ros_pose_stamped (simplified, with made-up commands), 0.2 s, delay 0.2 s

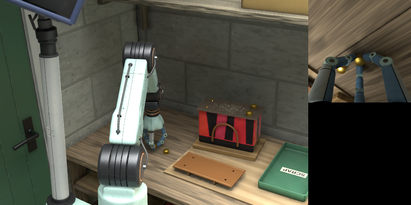R 490 256 18, 0 1 -100, 91 42 0, 21, tips 0 -19 146, 17 8 146, -16 9 145. Base. Camera -788 -693 990, 73 53 -44, 57 -82 -5
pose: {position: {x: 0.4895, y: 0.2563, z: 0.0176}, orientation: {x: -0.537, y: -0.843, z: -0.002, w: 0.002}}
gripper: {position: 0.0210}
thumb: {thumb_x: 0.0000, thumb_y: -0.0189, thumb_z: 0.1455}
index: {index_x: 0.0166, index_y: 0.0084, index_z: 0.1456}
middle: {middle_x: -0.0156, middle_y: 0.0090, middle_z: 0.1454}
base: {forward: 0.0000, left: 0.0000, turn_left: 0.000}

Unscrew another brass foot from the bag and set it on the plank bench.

pose: {position: {x: 0.4895, y: 0.2563, z: 0.0126}, orientation: {x: -0.537, y: -0.843, z: -0.001, w: 0.003}}
gripper: {position: 0.0065}
thumb: {thumb_x: 0.0000, thumb_y: -0.0128, thumb_z: 0.1425}
index: {index_x: 0.0085, index_y: 0.0044, index_z: 0.1415}
middle: {middle_x: -0.0096, middle_y: 0.0040, middle_z: 0.1424}
